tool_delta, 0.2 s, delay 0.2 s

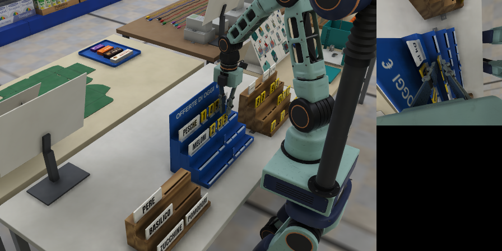R 154 873 1364, 0 100 1, 82 0 -57, 14. Base. Camera 1049, 0 57 82, 100 -1 0

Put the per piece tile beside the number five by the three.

R555502461500500500500 B500500500
